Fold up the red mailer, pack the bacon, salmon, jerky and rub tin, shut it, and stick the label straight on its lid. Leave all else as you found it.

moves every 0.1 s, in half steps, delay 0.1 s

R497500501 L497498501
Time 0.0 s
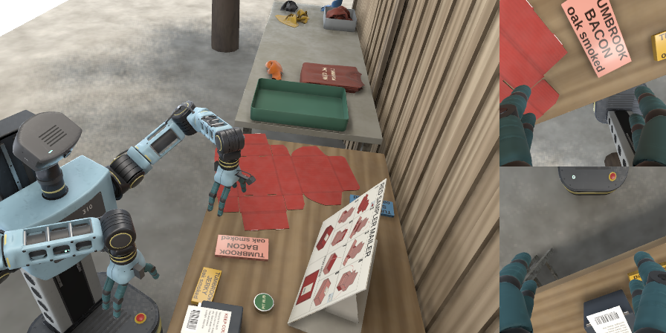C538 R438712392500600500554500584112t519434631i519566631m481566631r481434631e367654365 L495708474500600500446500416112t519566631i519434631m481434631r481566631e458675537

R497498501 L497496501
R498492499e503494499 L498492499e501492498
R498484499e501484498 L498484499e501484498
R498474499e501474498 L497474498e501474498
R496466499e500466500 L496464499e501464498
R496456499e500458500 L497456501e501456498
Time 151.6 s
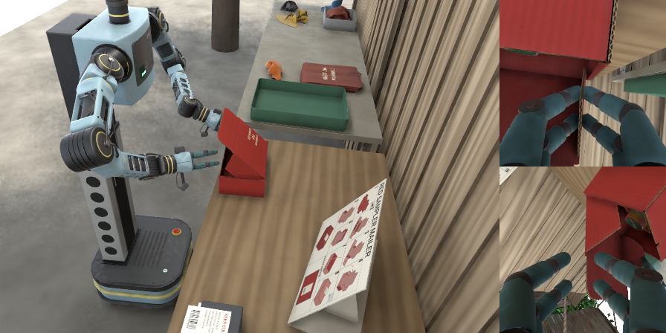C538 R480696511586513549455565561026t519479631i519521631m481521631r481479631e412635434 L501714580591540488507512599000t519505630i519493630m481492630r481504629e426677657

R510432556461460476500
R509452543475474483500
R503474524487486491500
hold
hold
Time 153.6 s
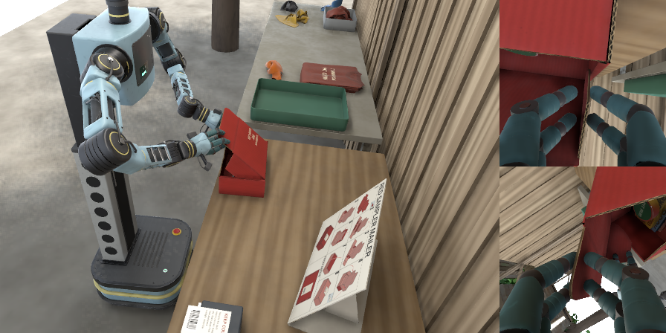C538 R488691530574515566457585530002t519490631i519509631m481508632r481490631e422639437 L501715580591540488508512599015t519516631i519485631m481484631r481514631e426677657

Rt500512495i500486493m500484492r500516492 Lt500500501
Rt500521490i500473482m500471482r500529482 Lt500498500
Rt500525485i500466473m500464474r500536473 Lt500497500
Rm500466474 L493496503
Ri500468476m500467475 L471486507498508499500
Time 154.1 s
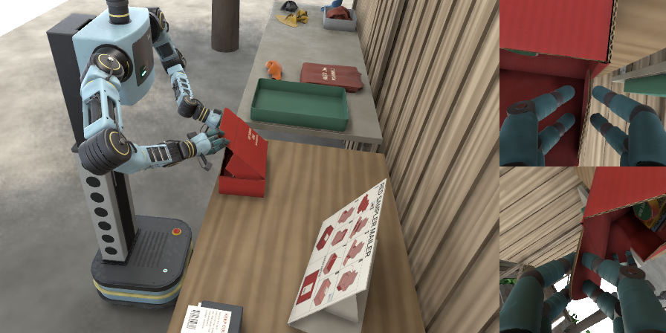C538 R489691530574515566456585529000t519492630i519505630m481505630r481492631e422639437 L501715580591540488508512599018t519518631i519483631m481483631r481517631e426677657

Rr500535474 L447478517500516500500t500506500i500493500m500493500r500507500
L445476552509524508500t500519500i500481500m500481500r500519500
R497500501499500497500 L458480585519530518500t500525500i500475500m500475500r500525500
R494508501490496483500 L483482600526536525500
R490514500478492465500 L503480594531542529500
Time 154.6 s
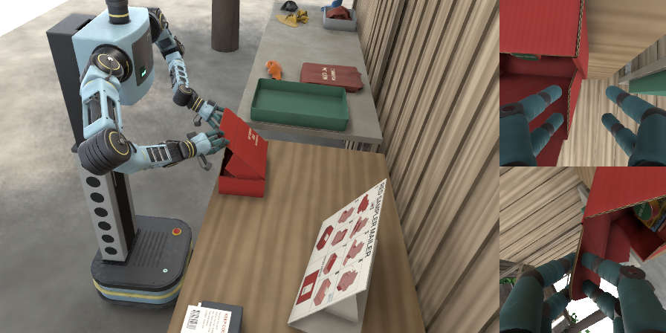C538 R488691530573515566457585529000t519492630i519505630m481505630r481492631e422639437 L493711587587545479519508598048t519533631i519469631m481469631r481531631e424667669

R487520501468488454500 L525476566535548531500
R488524499465488449500 L542470541533552533500
R490526500463490448500 L554464520533556533500
R493528500461494447500e520520514 L559460514531556533500
R494530501460496448500t500520488m500468477 L556460507531558533500
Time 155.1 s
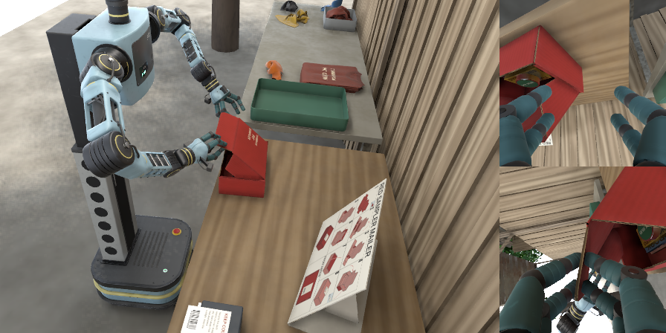C538 R486695530572507569483598508000t519495629i519507631m481504630r481492631e423642438 L498707600564569467551493585069t519543631i519457631m481457631r481543631e430642682

R497530501459498447500 L550458501531558533500
R500530500457500449500 L536452483532560534500
R502532501456506451500i500465474m500468475 L523444467531560536500
R507532500459512450500 L513440456531560536500
R510530500465514449500 L510440451532558534500
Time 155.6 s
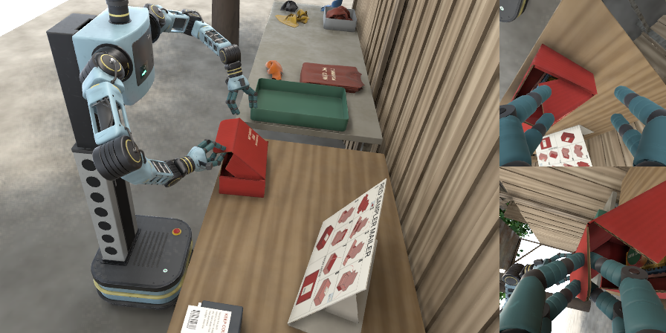C538 R486702530572500569523594476000t519497628i519509631m481505631r481492630e427647441 L508697598526590466586494551070t519543631i519457631m481457631r481543631e444640678

R507522500478510461500t499517490i500464473m500466474r500534475 L504444442531556533500
R504510501494504481500 L494450428530554530500
R497496501512498508500 L477458406530548528500
R491486499525494531500t500516491m500465472r500533476 L459468387526544525500
R489478498532492546500i500462471 L450474376523540523500
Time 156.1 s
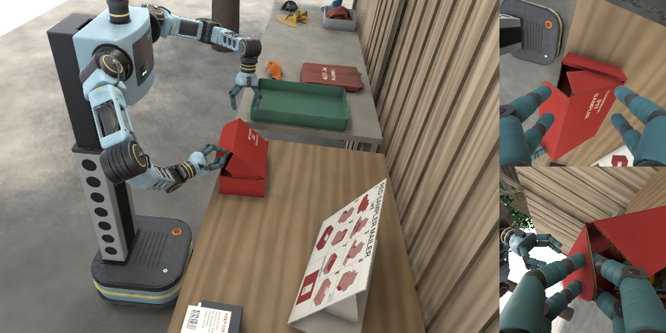C538 R487705530574493567536588469000t519497628i519509631m481506631r481493630e429653445 L507687584494598484599509514070t519543631i519457631m481457631r481543631e466643659

R491474499534492553500i500462470r500533477 L446480371521538522500
R493472500532494556500e490458476 L452496372518530517500
R493472500530496555500 L460520378514522512500
R494478501522498539500t500519489i500464472r500533476 L474556397e513512393
L486580422502506501500e500520422
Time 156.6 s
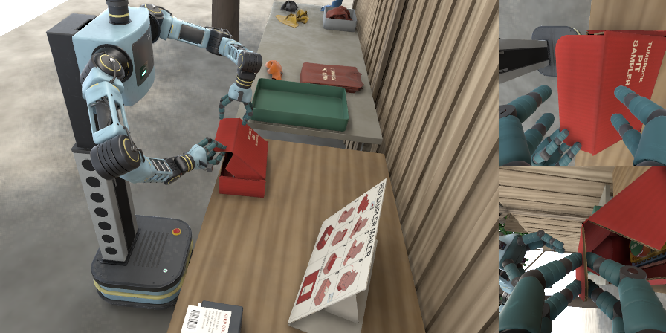C538 R486700530571505570502600491000t519494629i519507631m481506631r481493630e426646440 L497686557478598501597522493070t519543631i519457631m481457631r481543631e479642629

L495568455
hold
hold
hold
hold
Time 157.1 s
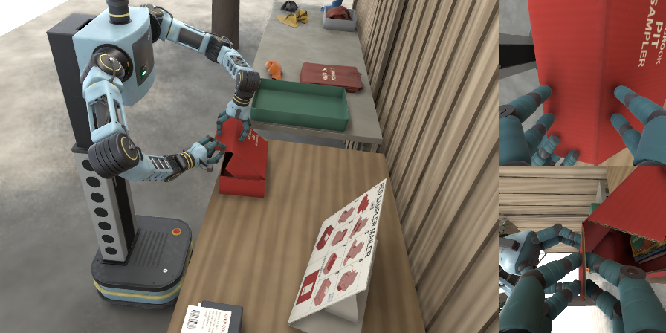C538 R486699530571506570497600494000t519494629i519507631m481506631r481493630e425644439 L496696549478597502597522491070t519543631i519457631m481457631r481543631e479645619

hold
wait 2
L499500504
hold
hold
Rm500465471r500533477 L498498503
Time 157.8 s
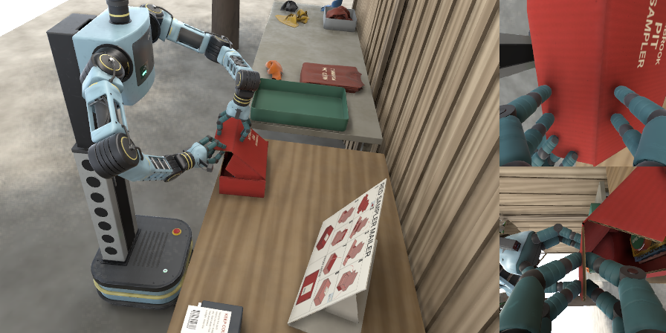C538 R486699530571507570496600494000t519494629i519507631m481505631r481493630e425644439 L496696549478598502597522491070t519543631i519457631m481457631r481543631e479645619

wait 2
Rt500510495i500480488m500480488r500518490
Rt499500500i500501500m500501500r500501500
Rt500498500i500502500m500502500r500498500
Rt500496500i500504500m500504500r500496500
Rt500493500i500507499m500509499r500493499
Rt500491501i500507500r500492500
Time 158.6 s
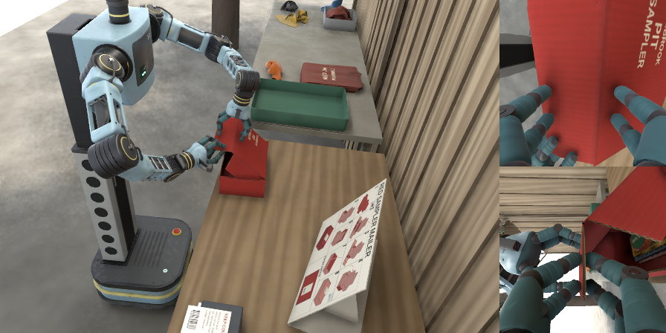C538 R486699530571506570496600495002t519491630i519510631m481508631r481490631e425644439 L496696549478598502597522491070t519543631i519457631m481457631r481543631e479645619

Rt500495501i500505500m500506500r500495500
Rr500497501
R491500489r500500501
R475500466
R465502437r500501500
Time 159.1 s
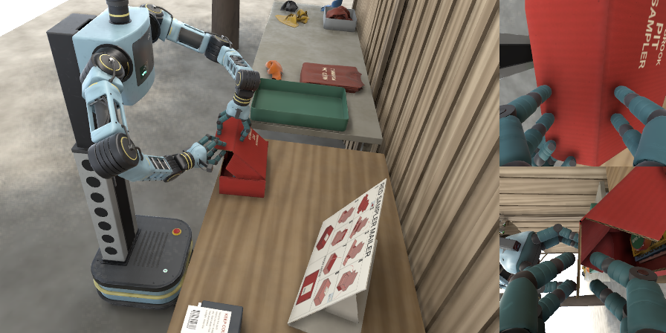C538 R485699530571506570496600495016t519484631i519516631m481516631r481483631e425644439 L496696549478598502597522491070t519543631i519457631m481457631r481543631e479645619

R465502413
R487512409495498497500t500494500i500505500m500505500r500495499
R519532423487498494500r500495500
R552554449477498491500 L499500494
R578574468466500489500 L498500482
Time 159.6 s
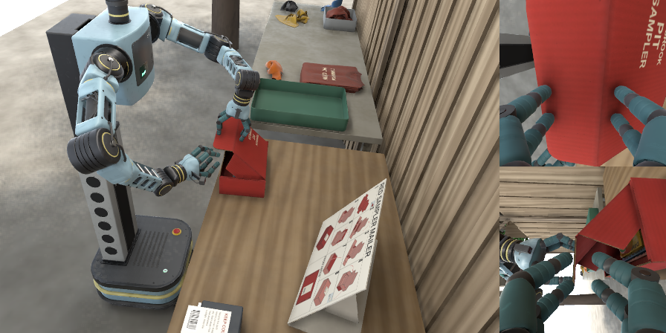C538 R481701513570507571498600492023t519480631i519519631m481519631r481481631e417637435 L496696549478598502597522491070t519543631i519457631m481457631r481543631e479645619

R595576485463500487500i500501500m500501500 L497500469
R607570496463500487500e576538538 L494500462
R604560508467500487500 L494500459
R587556521474502492500 L494500459
R557554527482502495500 L494500459
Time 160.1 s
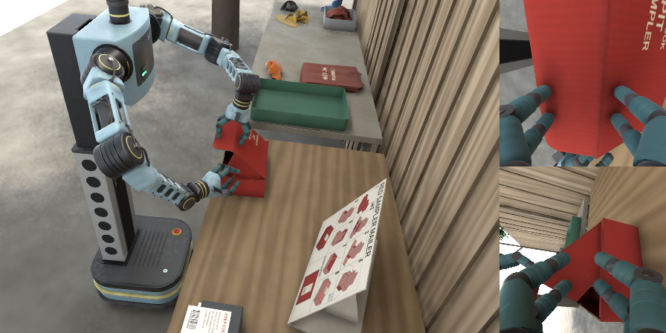C538 R501717509571517569507595469027t519478631i519521631m481521631r481479631e430645441 L495696543478598502597522491070t519543631i519457631m481457631r481543631e479645613

R529556525 L494500459
R510558514 L491508467499500487500
R501560506 L488522482498500464500
R498550503 L489530495496500449500
R497534505 L493532503494500445500
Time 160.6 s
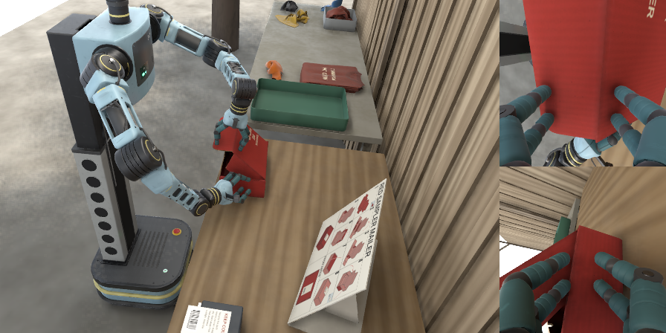C538 R509728512571520567509592462027t519478631i519521631m481521631r481477631e437653450 L495697535481598502598519491070t519543631i519457631m481457631r481543631e478645607

Rr500514498 L503530502492500451500
Rr500521497 L513530502494500459500
Rr500526496 L522532500498500472500i500501501m500501501
Rr500529495 L529534500m500502501
Rr500532494 L534536499499500497500i500503501
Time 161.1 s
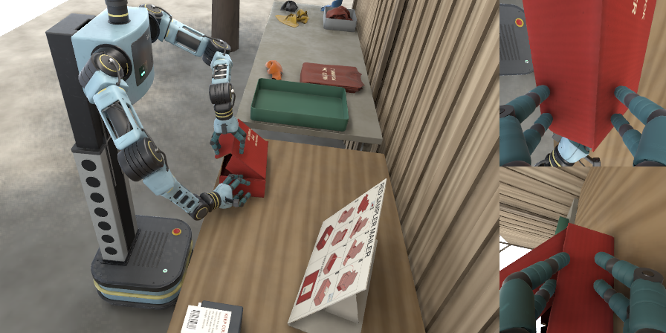C538 R509732512572520567509593463027t519478631i519521631m481521631r481461633e438656452 L496704535519598498598481491072t519543631i519455631m481455631r481543631e478647612

Rr500535493 L537536499499500504500m500504500
Rr500538491 L536534498499500512500i500504500
Rr500540490 L533530498501500516500i500504500m500504500
Rr500542488 L530526499500500514500i500504500m500504500
Rr500544486 L522522500500500510500i500504500
